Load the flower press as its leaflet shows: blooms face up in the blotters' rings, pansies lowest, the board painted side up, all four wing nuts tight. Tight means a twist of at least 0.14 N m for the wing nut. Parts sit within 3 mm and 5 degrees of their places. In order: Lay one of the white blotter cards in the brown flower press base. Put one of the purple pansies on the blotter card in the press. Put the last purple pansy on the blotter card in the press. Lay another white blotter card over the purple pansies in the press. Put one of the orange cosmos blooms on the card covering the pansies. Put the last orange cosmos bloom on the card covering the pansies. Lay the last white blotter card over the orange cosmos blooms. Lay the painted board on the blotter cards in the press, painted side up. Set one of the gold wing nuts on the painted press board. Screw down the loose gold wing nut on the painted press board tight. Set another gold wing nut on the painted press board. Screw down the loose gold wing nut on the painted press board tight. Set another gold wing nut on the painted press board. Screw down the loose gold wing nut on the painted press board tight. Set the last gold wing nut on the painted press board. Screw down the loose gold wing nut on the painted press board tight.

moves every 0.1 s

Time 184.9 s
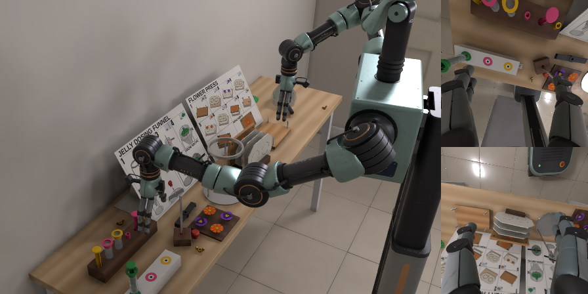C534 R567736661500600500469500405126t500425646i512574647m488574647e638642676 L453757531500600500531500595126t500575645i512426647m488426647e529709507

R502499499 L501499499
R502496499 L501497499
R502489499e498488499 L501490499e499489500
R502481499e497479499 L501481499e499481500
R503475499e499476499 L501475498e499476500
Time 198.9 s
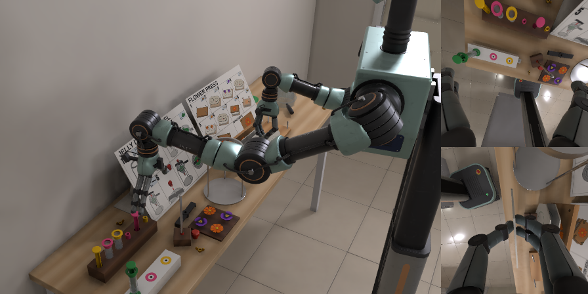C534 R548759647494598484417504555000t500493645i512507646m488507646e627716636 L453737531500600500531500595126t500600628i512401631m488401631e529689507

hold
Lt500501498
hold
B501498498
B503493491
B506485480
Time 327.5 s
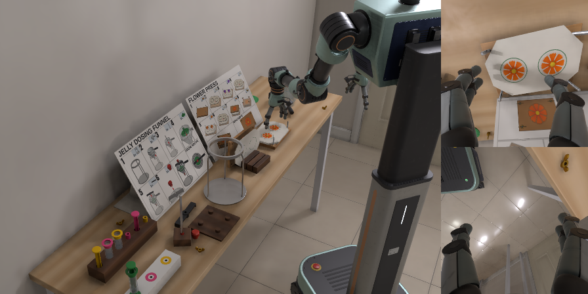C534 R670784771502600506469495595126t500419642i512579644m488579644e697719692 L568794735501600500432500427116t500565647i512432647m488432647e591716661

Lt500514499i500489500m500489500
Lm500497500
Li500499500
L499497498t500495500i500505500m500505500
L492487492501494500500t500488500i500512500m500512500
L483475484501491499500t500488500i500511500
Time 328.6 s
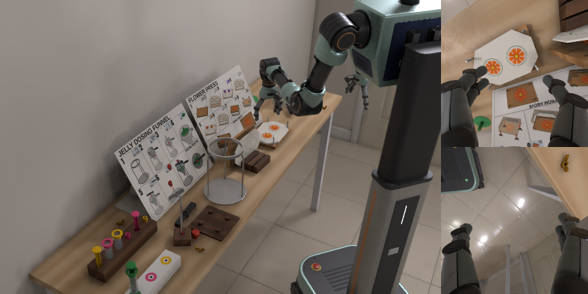C534 R670784770502600506469495595126t500419642i512579644m488579644e697719692 L556776720502600502412503453091t500557646i512449647m488449647e583722644

L486477467500539501500t500492500i500512500m500512500
L485480464500538501500t500492500i500512500m500512500
L482481460500538501500t500491500i500512500m500512500
L479485454499538501500t500491500i500512500m500512500
L477490452498537501500t500491500i500512500m500512500
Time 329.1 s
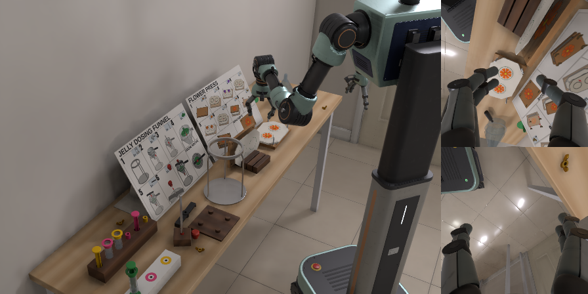C534 R670784771502600506469495595126t500419642i512579644m488579644e697719693 L547766700501600502402500521060t500545646i512467647m488467647e569720623

L479495455498534501500t500490500i500512500m500512500
L484499465499527500500t500488500i500512500m500512500
L492501480500515500500t500488500i500511500m500512500
L498500493500505500500t500488500i500505500m500506500
Lt500488500i500505500m500505500
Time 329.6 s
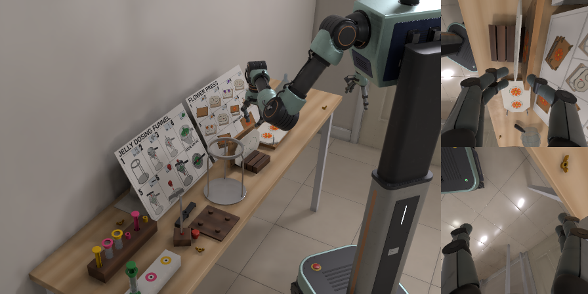C534 R670783770503600506469495595126t500419642i512579644m488579644e697719693 L540765685500600500418500557030t500530646i512482647m488482647e556711607

Lt500488500
L501499499500500500500t500498499i500504499m500504499
Lt500497500i500501500m500501500
Lt500498499i500501499m500501499
Lt500493499i500503499m500503499
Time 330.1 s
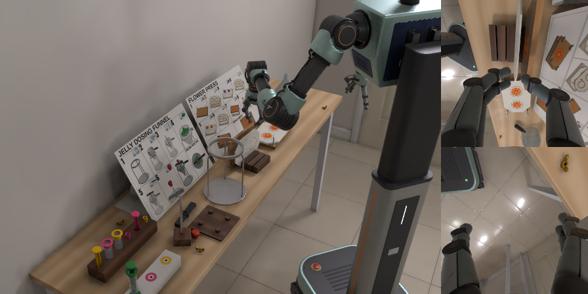C534 R670784771503600506469495595126t500419642i512579644m488579644e697719693 L540765685500600500418500557015t500519645i512486646m488486646e556711607

Lt500499500i500500501m500499500
Lt500498500i500502500m500501500
Lt500500501i500498501m500498501
hold
Li500498500
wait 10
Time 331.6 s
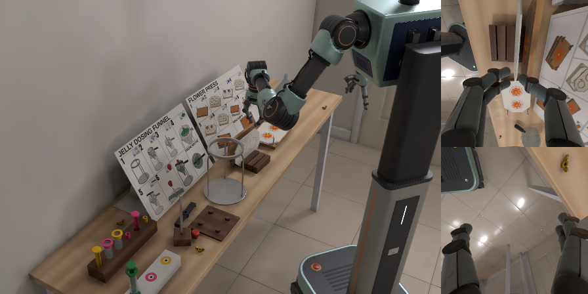C534 R670784771503600506469495595126t500419642i512579644m488579644e697719693 L540765685500600500418500557012t500516646i512485647m488486647e556711607

L499507501
L498516502500501500500
L499521502
L499522501
L500519500
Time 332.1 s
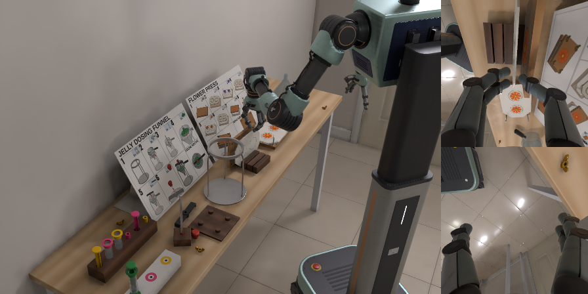C534 R670784771503600506469495595126t500419642i512579644m488579644e697719693 L539774686501600500419501558012t500515646i512485647m488486647e560714609

L501514499
L501508499
hold
hold
Lt500502500
Lt500496500i500504500m500505500
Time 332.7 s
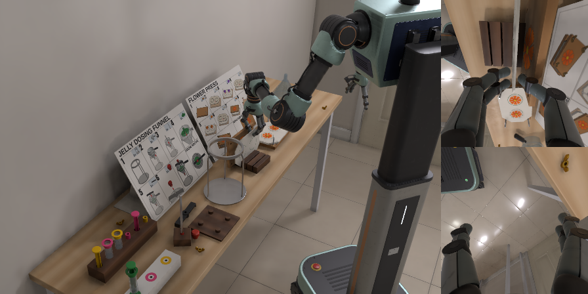C534 R670784771503600506469495595126t500419642i512579644m488579644e697719693 L539778686500600500419500558011t500514645i512485647m488486647e562715610

Li500505500
L501499499i500505500m500506500
Lt500496500i500505500m500506500
Lt500495500i500505500m500506500
Li500505500m500501499
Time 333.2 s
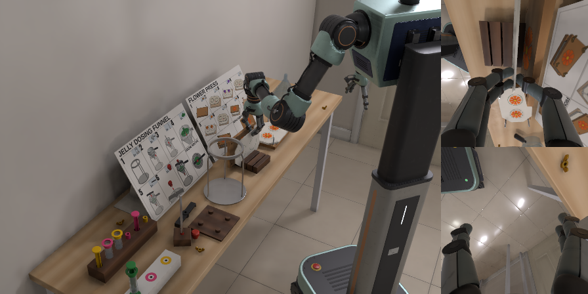C534 R670784771503600506469495595126t500419642i512579644m488579644e697719693 L539778686500600500419500558001t500510645i512491647m488492647e562715610

Lt500496498i500503498m500505497
Lt500488493i500509495m500511494
Lt500481489i500515492m500517492
Lt500480488i500516492m500518491
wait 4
L501499500
hold
hold
hold
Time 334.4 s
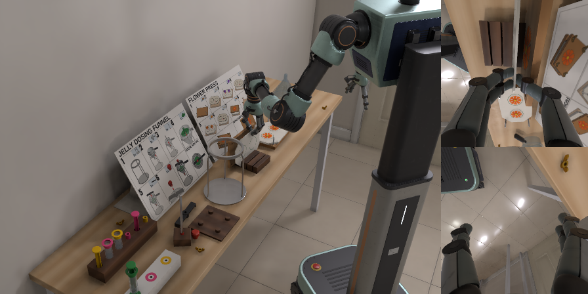C534 R670784771503600506469495595126t500419642i512579644m488579644e697719693 L539778686500600500419501558000t500507645i512493646m488493646e562716610

L501488499
L502477500
L504470501
L510467504501500500500
L521468511504499495500
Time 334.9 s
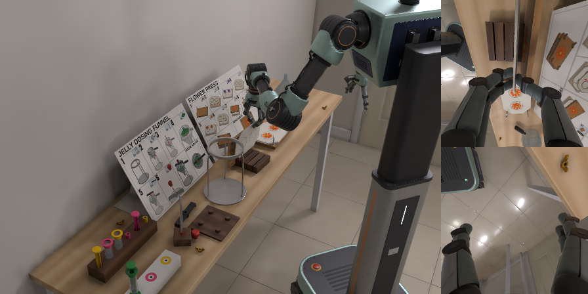C534 R670784771503600506469495595126t500419642i512579644m488579644e697719693 L540767687500600500419500558000t500507644i512493646m488493646e559713609

L533471519508497489500
L541475526511495487500
L544478531513493486500
L545479535513491485500
L545479536512490483500
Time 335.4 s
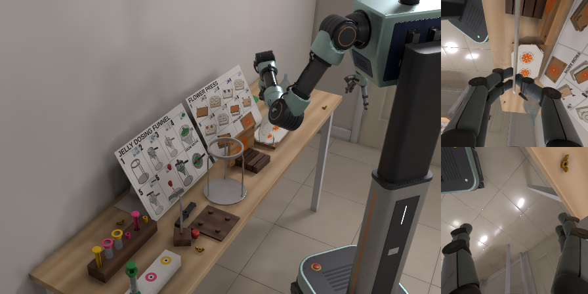C534 R670784771503600506469495595126t500419642i512579644m488579644e697719693 L561754702521596520414508550000t500507644i512493646m488493646e563716613

L545479537512489482500
L543480537511488482500
L539482533509489483500
L532484526508491485500
L518491514505495491500
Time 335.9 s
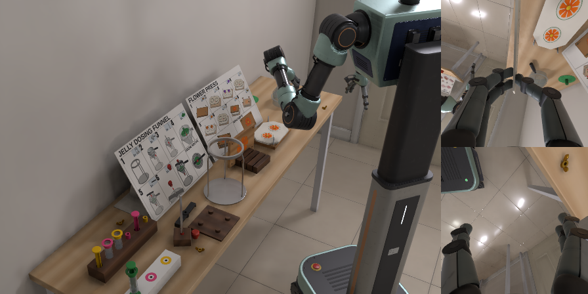C534 R670784771503600506469495595126t500419642i512579644m488579644e697719693 L582744720542580542411528536000t500507644i512493646m488493646e576722622

L506496504
L501499499
hold
hold
hold
hold
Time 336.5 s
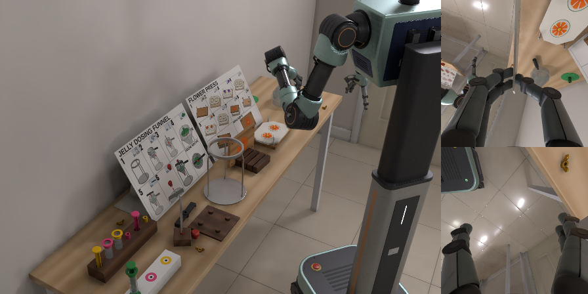C534 R670784771503600506469495595126t500419642i512579644m488579644e697719693 L584743722544578544411529535000t500507644i512493646m488493646e577723622

L501500499
hold
hold
hold
B500500503
B499501511
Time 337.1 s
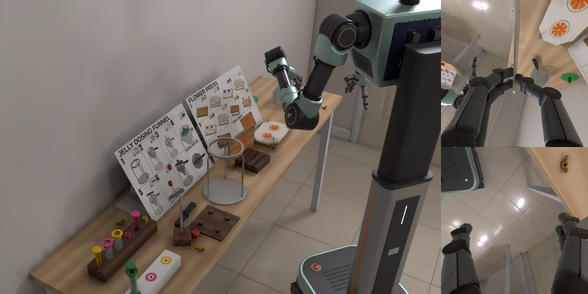C534 R670784771502600506469495595126t500419642i512579644m488579644e696719693 L584744721543578545411529535000t500507644i512493646m488493646e577723622

B498503523
B498505535
B497506546
B496507556
B495508565
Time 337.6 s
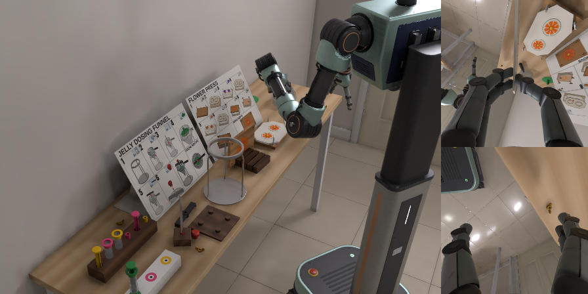C534 R644784768501600506454495589126t500419642i512579644m488579644e685719695 L567744705536578551407529520000t500507644i512493646m488493646e577723608

B495509571
Lt500481490i500517492m500517492 B495510577
B495510579
B494510578
B494510578
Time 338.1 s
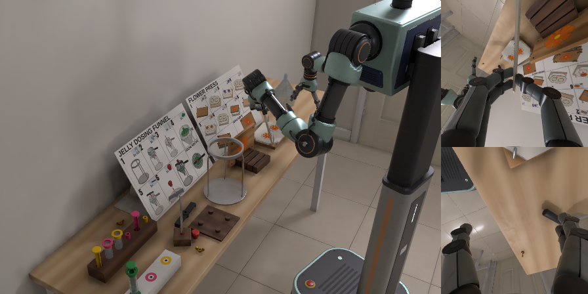C534 R602784752500600507431495572126t500419642i512579644m488579644e662719694 L546744671520578559405530493000t500507644i512493646m488493646e582723581

B495509573
B495508568
B496508561
B497506551
B497505541
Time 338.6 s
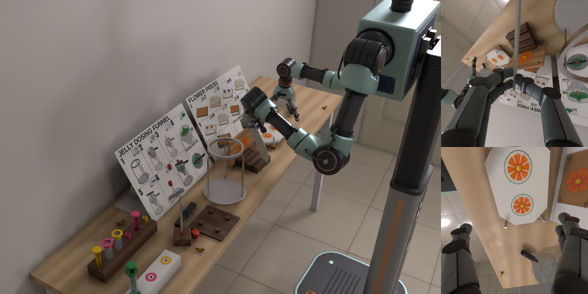C534 R574783734498600507417495556126t500419642i512579644m488579644e643719689 L537744642507578562408529474000t500507644i512493646m488493646e592723560

L501499501 B498504531
B499502517
hold
hold
hold
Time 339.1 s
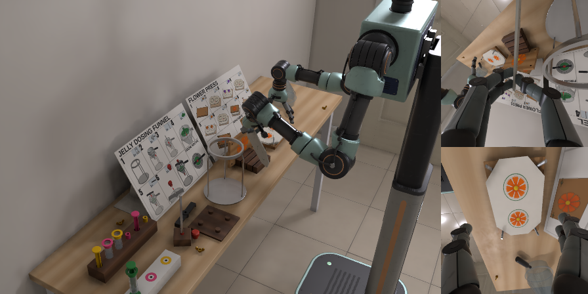C534 R567784728498600506414495551126t500419642i512579644m488579644e639719687 L535744634503578562410529468000t500507644i512493646m488493646e595723555

hold
hold
hold
R493484494496504500500t500497498i500504497m500504497 L498501511504494496500
R486469489491509500500 L495503524508487491500
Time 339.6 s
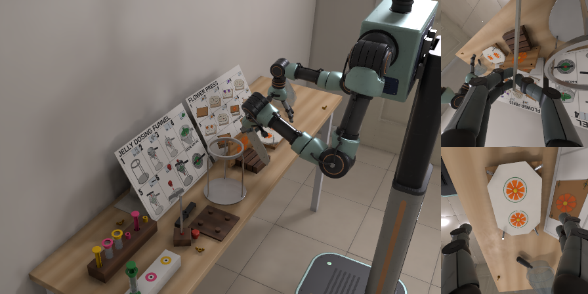C534 R565779726498600503416497555126t500418641i512580643m488580643e638719687 L534744637503576565413534464000t500507644i512493646m488493646e596723556

R480457485488511499500 L493504534511483486500
R477452482486512498500i500502499 L491505538512481483500
R474451480485514497500 L491505540513481482500
R473453478485517496500 L492506539513481481500
R472458476487523495500 L492506539513482480500
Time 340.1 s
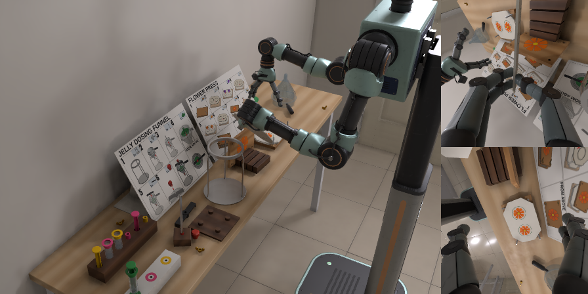C534 R552756716500598478435516574126t500416640i512583641m488583641e624710692 L529747658500559581445568451000t500507644i512493646m488493646e598725571

R473467475489528493500 L492506538513483479500
R473476475490531492500 L492507538513483478500
R473483476492532491500 L492509538512484478500
R477490478494530491500 L493509535510486479500
R482496482496526493500 L494507530509488482500
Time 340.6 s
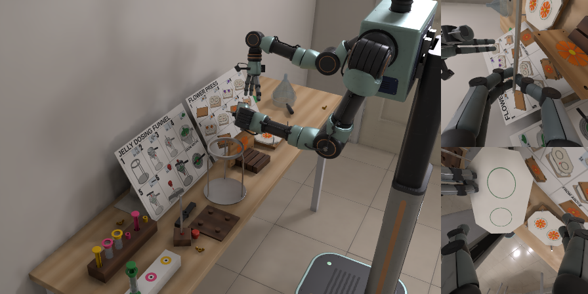C534 R538746703499593464485535593126t500416640i512583641m488583641e612700692 L524752678496541591490590458000t500507644i512493646m488493646e597723584

R491499490499515496500 L498504516505493489500
R498499496500506499500 L501500505
hold
hold
R502499500
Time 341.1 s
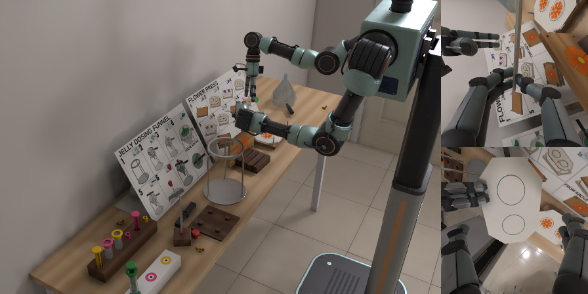C534 R536746701497593464495536593126t500416640i512583641m488583641e611699691 L524752681495539592497592461000t500507644i512493646m488493646e596723587

hold
hold
hold
L501499499
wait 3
R501507497497499499500
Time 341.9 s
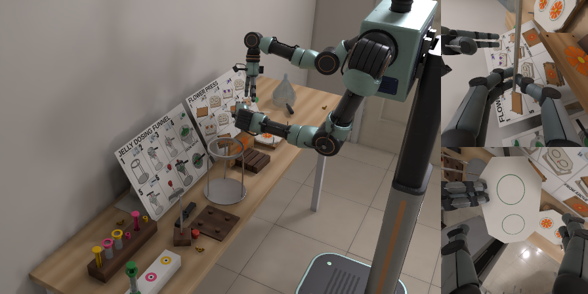C534 R536746701497593464495536593126t500416640i512583641m488583641e611699691 L524752681495539592497592461000t500507644i512493646m488493646e596723587

R501515494494499499500
R500521493492499499500
R500522492493500499500
R501521491495500500500
R502517491
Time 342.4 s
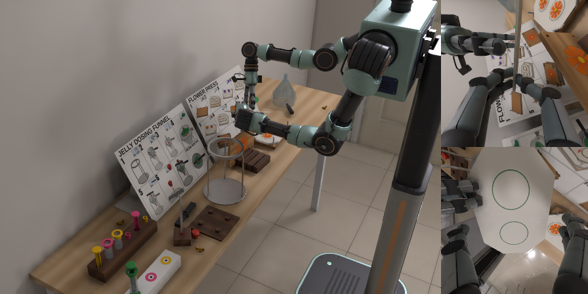C534 R536757698500589454494546589126t500416640i512583641m488583641e610697694 L524752681495539592497592461000t500507644i512493646m488493646e596723587

R501509494500500500500
hold
R501498499
Rt500505503i500497502m500498502
Rt500513506i500489506m500490506
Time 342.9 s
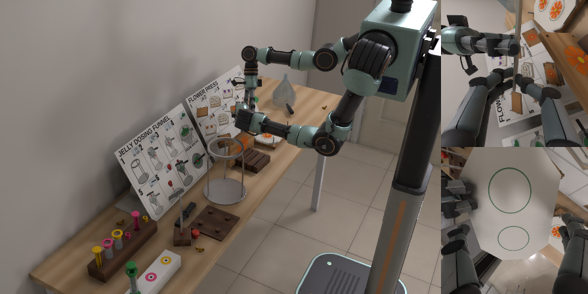C534 R536759696500589454494546589126t500416640i512583641m488583641e610697694 L524752681495539592497592461000t500507644i512493646m488493646e596723587

Rt500512505i500489505m500489505
Rt500509503i500489504m500488504
Rt500497499i500502499m500501500
Rt500497499i500502499m500501500
Rt500501501i500500501m500498501
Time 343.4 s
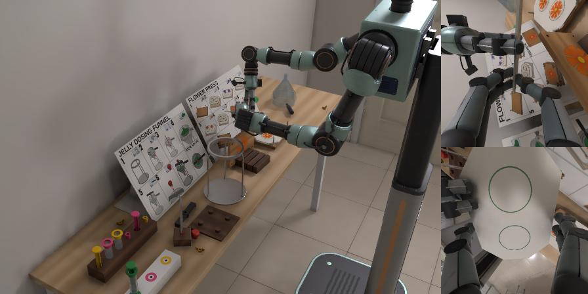C534 R536759696500589454494546589126t500425644i512574646m488574646e610697693 L524752681495539592497592461000t500507645i512493646m488493646e596723587

Rt500510504i500491504m500490503
Rt500512505i500489504m500489503
hold
Ri500494501
hold
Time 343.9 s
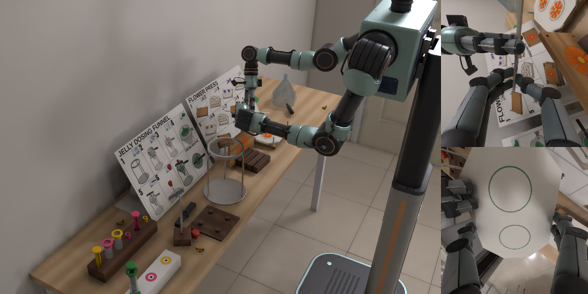C534 R536759696500589454494546588126t500426646i512570648m488570647e610697694 L524752681495539592497592461000t500507645i512493646m488493646e596723587

hold
Lt500490496i500509496m500509497
Lt500499500i500500501m500501500
Lt500501500i500498500m500499500
Lt500502499i500497499m500498499
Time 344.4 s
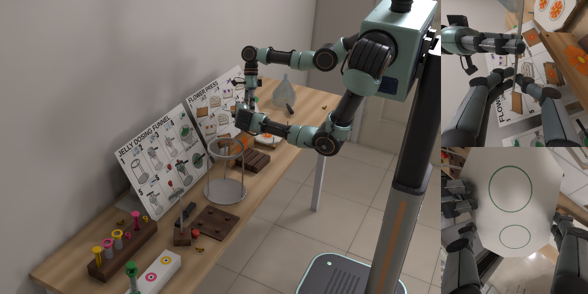C534 R536759696500589454494546588126t500426646i512570647m488570647e610697694 L524752681495539592497592461000t500509645i512492647m488492647e596723587

Lt500503499i500496499m500497499
Lt500507500i500493500m500493500
Lt500507500m500493500
Lt500504500m500495500
Lt500502500m500498500
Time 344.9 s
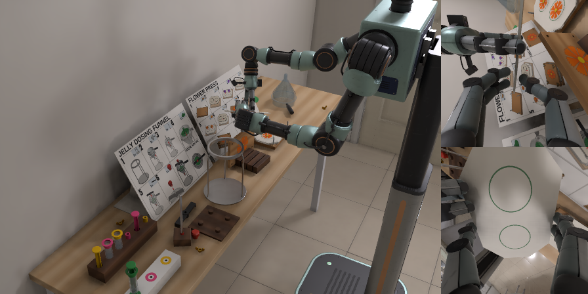C534 R536759696500589454494546589126t500426646i512570647m488570647e610697694 L524752681495539592497592461014t500517645i512485646m488485647e596723587

Li500499500
L501497495
L502493487
L502491479
L503490477
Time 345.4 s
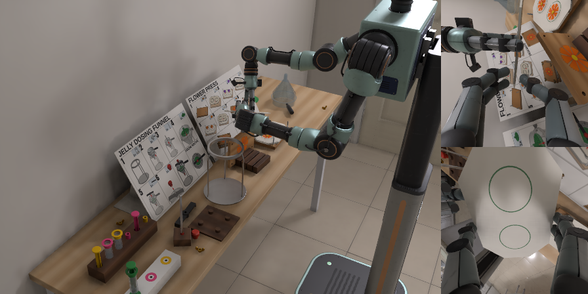C534 R536759696500589454494546588126t500426646i512570647m488570647e610697693 L524750675495539592497592461015t500517645i512484647m488484647e597724583

R510502502502498501500 L502492482
R524507509505495503500 L502495492
R539512515508492505500
R548514518510490506500 L502499501
R553517517512488506500t500508502i500493502m500492502
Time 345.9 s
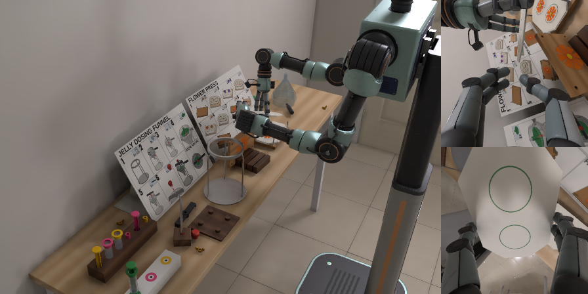C534 R552765703498594465480534592126t500426646i512570647m488570647e623710689 L525748672495539592497592461015t500517645i512484647m488484647e598724579

R554518515513485506500
R552520512514482506500
R547522510513480505500
R544524508513478503500
R539523507512476502500
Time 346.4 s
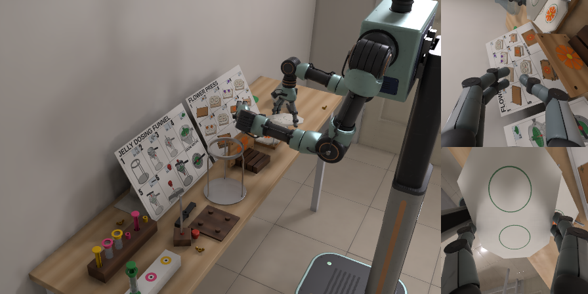C534 R578777709497599488446509584126t500426645i512569647m488570647e648723679 L525748672495539592497592461015t500517645i512484647m488484647e597724579

R535523504511475501500
R533523503510474501500
R528520501508476500500
R522515501507479499500
R515510500505484499500
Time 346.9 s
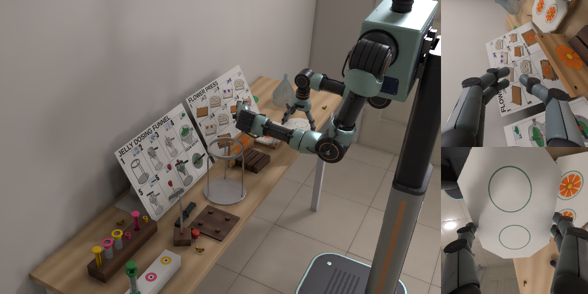C534 R591787711498600501418498557126t500426645i512569647m488570647e662725672 L525748672495539592497592461015t500517645i512484647m488484647e597724579

R506504499
hold
R501500499500500500500
R501499500
hold
hold
